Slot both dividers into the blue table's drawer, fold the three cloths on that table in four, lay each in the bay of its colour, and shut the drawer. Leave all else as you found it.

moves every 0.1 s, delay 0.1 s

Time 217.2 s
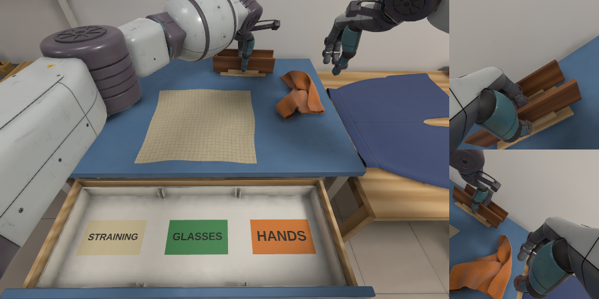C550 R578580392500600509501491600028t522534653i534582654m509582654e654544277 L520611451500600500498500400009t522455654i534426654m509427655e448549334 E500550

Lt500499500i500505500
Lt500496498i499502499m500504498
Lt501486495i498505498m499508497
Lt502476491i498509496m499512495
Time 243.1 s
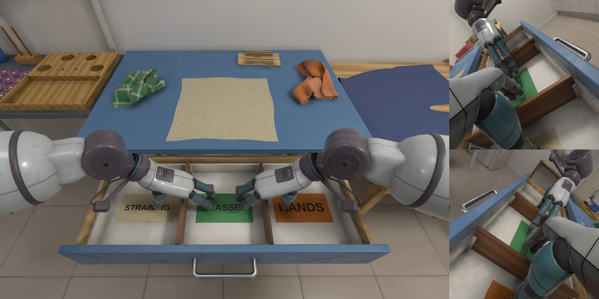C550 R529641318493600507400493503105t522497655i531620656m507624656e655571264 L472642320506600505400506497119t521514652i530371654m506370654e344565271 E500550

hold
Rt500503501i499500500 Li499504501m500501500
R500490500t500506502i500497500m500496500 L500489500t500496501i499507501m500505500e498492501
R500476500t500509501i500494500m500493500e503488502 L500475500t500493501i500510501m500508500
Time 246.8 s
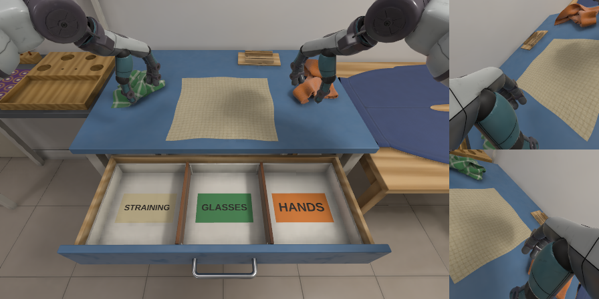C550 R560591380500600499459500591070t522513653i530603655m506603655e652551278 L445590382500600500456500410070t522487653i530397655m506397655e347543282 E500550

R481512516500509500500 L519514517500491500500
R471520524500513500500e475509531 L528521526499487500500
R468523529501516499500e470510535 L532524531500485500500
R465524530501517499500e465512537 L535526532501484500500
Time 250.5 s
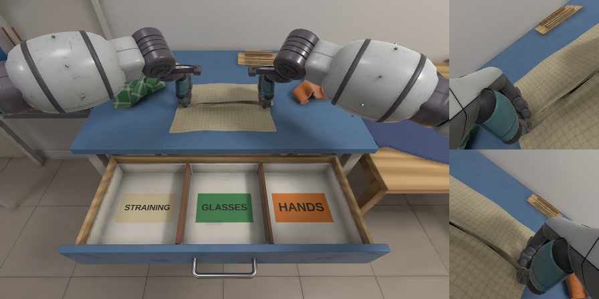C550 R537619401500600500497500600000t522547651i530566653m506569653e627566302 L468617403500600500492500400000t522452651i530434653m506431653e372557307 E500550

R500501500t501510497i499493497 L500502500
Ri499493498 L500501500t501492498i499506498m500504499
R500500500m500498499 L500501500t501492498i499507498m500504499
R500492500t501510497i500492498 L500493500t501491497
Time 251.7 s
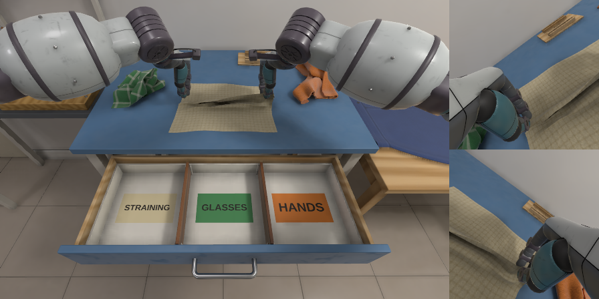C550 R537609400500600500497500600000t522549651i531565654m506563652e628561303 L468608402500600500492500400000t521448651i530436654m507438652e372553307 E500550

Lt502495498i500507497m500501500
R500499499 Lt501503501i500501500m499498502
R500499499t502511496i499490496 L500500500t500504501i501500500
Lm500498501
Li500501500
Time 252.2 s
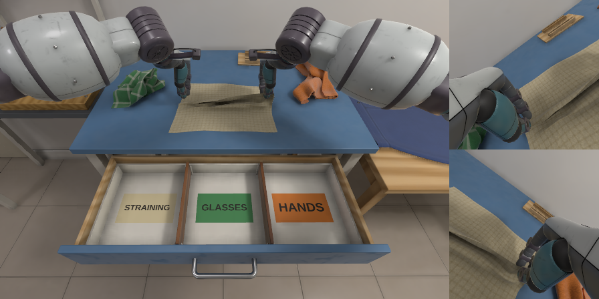C550 R537609400500600500497500600000t521549651i531565654m506563653e628561303 L468608402500600500492500400000t521452652i530436654m506436654e372553308 E500550

Lt501495499i499504499m500502499
Lt502488496i499508497m500504498
Lt502486495i499510496m500504498
Lt501494498i500505498m500501499
Lt501502501i501500500m500498501
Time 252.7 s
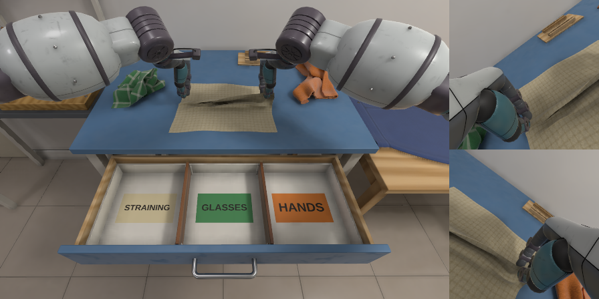C550 R537609400500600500497500600000t521549651i531565654m506563653e628561303 L468608402500600500492500400000t521450651i530436654m506438653e372553308 E500550

Lt501503501i500499500
hold
Lt501500499i500501499
Lt501492497i500506498m500502499
Lt502486495i499510496m500504498
Lt501491498i499507498m500503499
Lt501500500i500501499m500499500
Lt501503501i500499500m500498501
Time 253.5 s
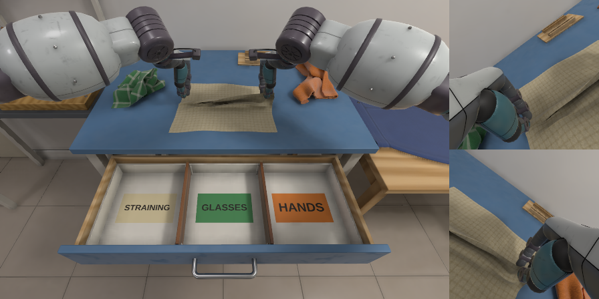C550 R537609400500600500497500600000t521549651i531565654m506563653e628561303 L468608402500600500492500400000t520450651i530437654m506438653e372553308 E500550

Lm500498501
hold
Lt501497499i500503499m500501500
Lt501491497i500507498m500503499
L504500500t501494498i500503499m500499499
L510500500t501509501i500489501m500486501
L511500500t500522502i501477502m500478503
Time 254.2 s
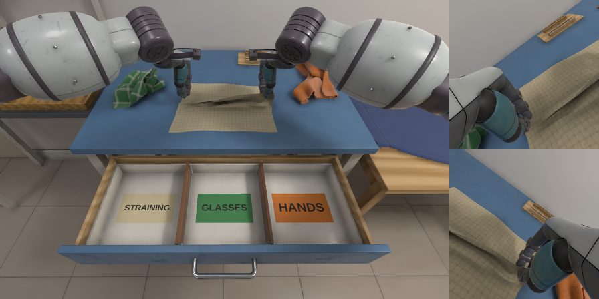C550 R537609400500600500497500600000t521549651i531565654m506563653e628561303 L468608402500600500492500400000t521450651i530437654m506438653e372553308 E500550

Lt500525502i500476501m500477501
Li500482500m500484500
Lt500507500i499492499m500492499
L500500500
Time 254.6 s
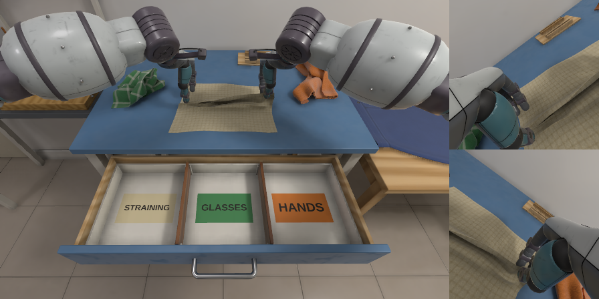C550 R537609400500600500497500600000t521549651i531565654m506563653e628561303 L471608402500600500492500400042t521474653i531412655m506412655e374553309 E500550

hold
hold
hold
hold
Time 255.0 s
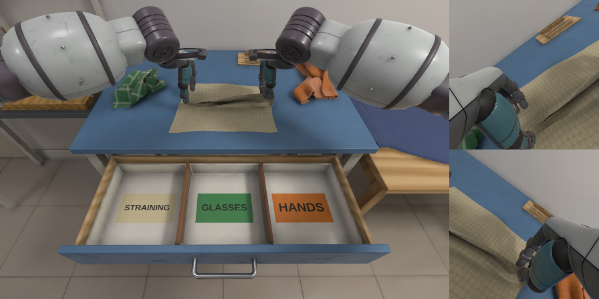C550 R537609400500600500497500600000t521549651i531565654m506563653e628561303 L471608402500600500492500400047t521476653i530409655m506409654e374553309 E500550

hold
L500506500
L500512500e500501500
L500519500
L500521500
L500520499
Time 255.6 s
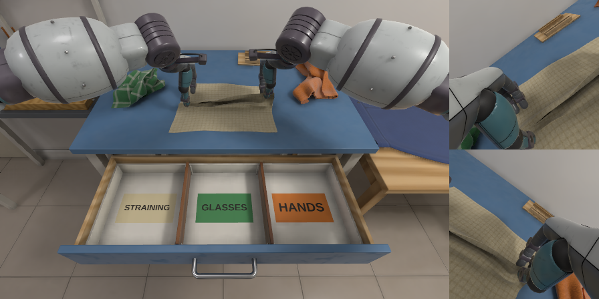C550 R537609400500600500497500600000t521549651i531565654m506563653e628561303 L471612402500600500492500400047t521476653i530409655m506409654e374554309 E500550

L500515500
L500507500
hold
Lt501499500
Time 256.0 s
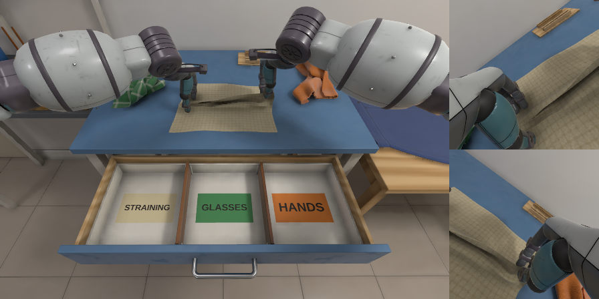C550 R537608400500600500497500600000t521549651i531565654m506563653e628561304 L471617403500600500492500400046t521476653i530409654m506409654e374557309 E500550

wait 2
Lm500499500
Li500501500m500501500
L500505500t501495500i500504500m500504500
Lt500492500i500508500m500508500
Lt500489500i500511500m500510500
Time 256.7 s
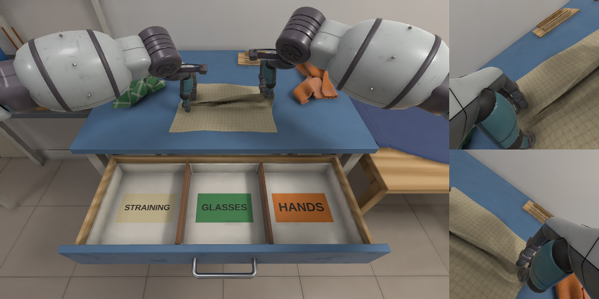C550 R537609400500600500497500600000t521549651i531565654m506563653e628561303 L471617403500600500492500400042t521474653i530411654m506412654e374557309 E500550

L500506499t500489500i500512500m500511500
Lt500490500i500507500m500505500
Lt501497500i500505500m500505500
Lt501497500i500503500
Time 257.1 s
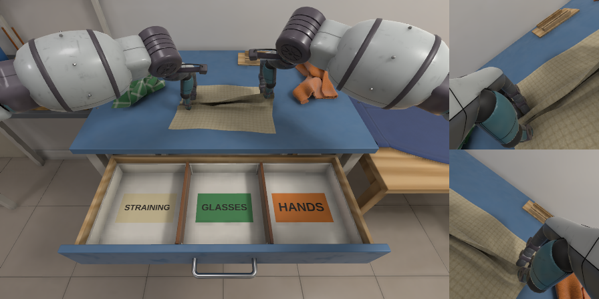C550 R537608400500600500497500600000t521549651i531565654m506563653e628561304 L471617403500600500492500400020t521462653i530422655m506422654e374557309 E500550

Lt501497499i500503499m500501500
Lt502483495i500511496m500504498
Lt503471490i499518493m501509496
Lt503473490i499517494
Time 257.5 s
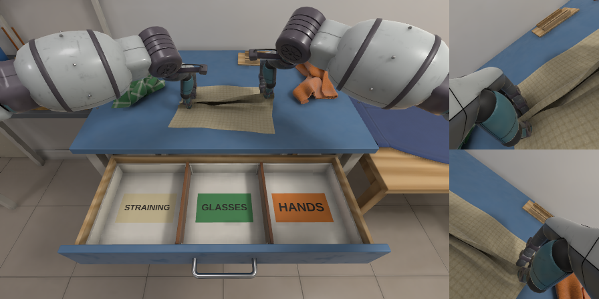C550 R537609400500600500497500600000t521549651i531565654m506563653e628561303 L471617402500600500492500400004t522453651i530430652m506427653e374557309 E500550

Lt502481493i500512496
R500500500 Lt502484494i500511496m500504499
Lt502487495i500509497
L500504500t501492497i500506498m500502500
Lt500497500i500504500m500500501
Lt500499500i500502500m500499501
Lt500497500i500502500m500500501
Lt501491497i500506498m500503499
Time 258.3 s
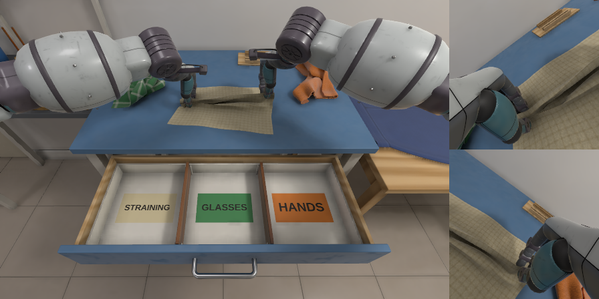C550 R537608400500600500497500600000t521549651i531565654m506563653e628561303 L471617403500600500492500400000t522452651i530432653m506430653e374557309 E500550

Lt501489497i500508498m500504499
L500503500t501488496i500508497
L500501500m500504499
Li499509497
L500500499
L500492499
L500482500t501487496
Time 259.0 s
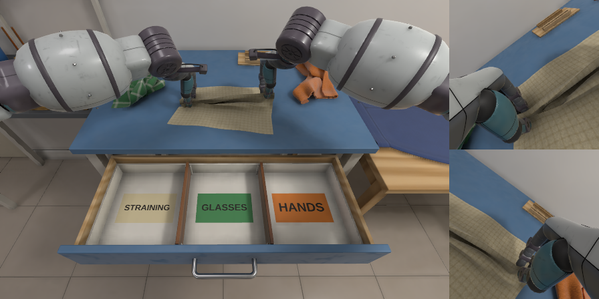C550 R537609400500600500497500600000t521549651i531565654m506563653e628561303 L471617402500600500492500400000t522452652i529432654m506431653e374557309 E500550

L500475500m500503499e499486502
L500476500
L500485500t501486496i500510497m500503499
Lt501486495i500510496
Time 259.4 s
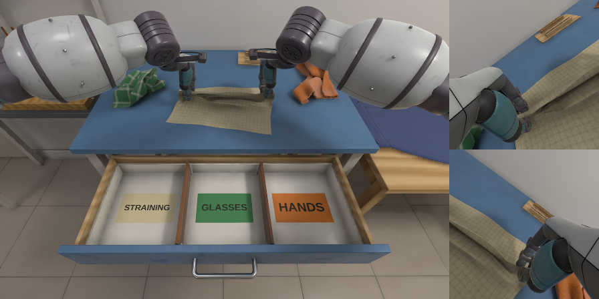C550 R537608400500600500497500600000t521549651i531565654m506563653e628561303 L471609402500600500492500400000t522452652i529432654m506433653e374553309 E500550

Li500511496m500504499
Lt501485495
hold
hold
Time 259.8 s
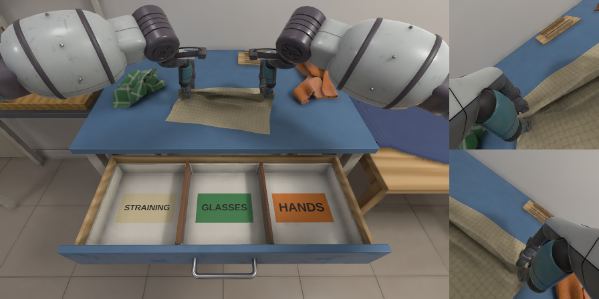C550 R537608400500600500497500600000t521549651i531565654m506563653e628561303 L471607402500600500492500400000t522451652i530432654m506434653e374552309 E500550

R500493499 L500492498i499512496
R499485497 L499484497
R499473495 L499473494500499500500
R499466492e502483502 L498467491m500504498e496483498
R498457488500499499500e504478501 L498457487t501484494e494478497
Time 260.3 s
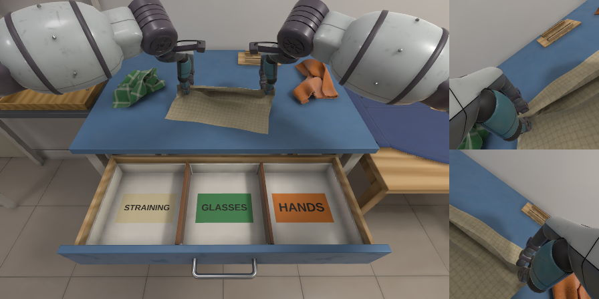C550 R536603399500600500497500600000t521549651i531565654m506563653e628559303 L471602401500600500493500400000t522452653i529432655m506434653e373550309 E500550

R498453483e505478500 L498452482e492477495
R498455476e507481498 L499454474e490480493
R499460470500500500500e509482495 L498459468e488482491
R499469461e512486491 L498468460e485485488
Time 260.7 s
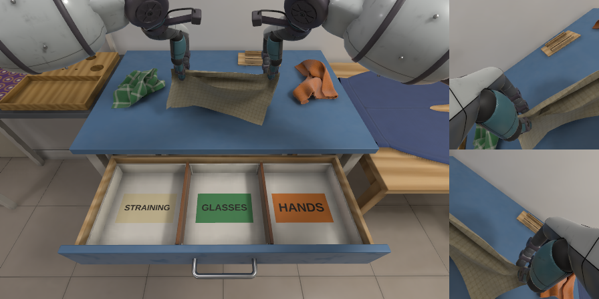C550 R535583391500600501496499600000t521549651i531565654m506563653e631549302 L470582392500600500493500400000t522452653i529432655m505434653e368540306 E500550

R498476455e513489489 L499475454e484487486
R499485449e515492487 L498484448e484491484
R499490446e515494486 L498490445e483494483
R499497444e515497486 L499496444e484497483
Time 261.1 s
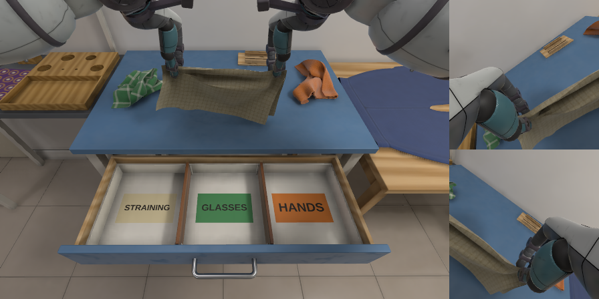C550 R534575375500600501496499600000t521549651i531565654m506563653e636546299 L469573376500600501493501400000t522452653i529432655m505434653e363537301 E500550

R499501445e513499486 L499501445e485498485
R499510450e512502487 L499510449e487502486
R499517457 L499517457e489505487
R499524472 L499524471
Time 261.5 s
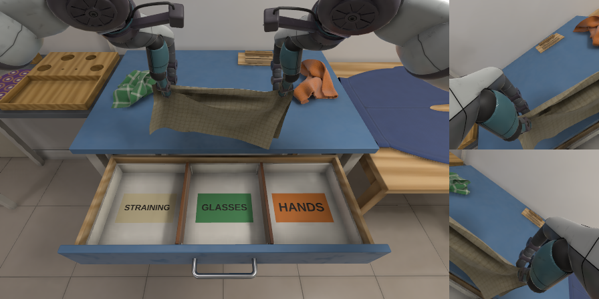C550 R534574353500600501496499600000t521549651i531565654m506563653e642546293 L468573354500600501493501400000t522452653i529432655m505434653e356536294 E500550

R500528487 L500527487
R500531507499500500500 L500530506499500500500
R500529523500500500500 L500529523500500500500
R499525538502500500500 L500526537502500500500e507511507
